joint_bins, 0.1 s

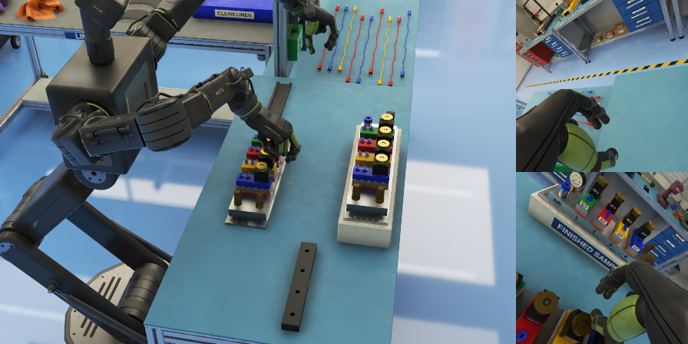R joints 121 25 -110 117 75 -73 95, 457 -44 113, 0 1 -100, 100 -1 0, 25, tips 17 36 121, 23 76 125, 7 76 126, -10 40 66, -22 40 59. L joints 136 54 -120 103 79 -88 80, 509 339 207, 0 3 -100, -78 -62 -2, 36, tips 15 -21 124, 24 -72 125, 7 -72 125, -10 -40 66, -22 -40 59. Torso joints 338. Base. Camera 722 -1368 1122, -18 77 -62, 98 21 -3

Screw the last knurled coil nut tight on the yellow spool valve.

128 126 129 129 128 126 131 110 127 126 128 128 127 128 128 127 128 128 128 128 128 128 128 128 128 128 128 128 128 128 95 128 128 128 128 128 128 128 128 128 128 128 128 128 128 128 128 128 128 128
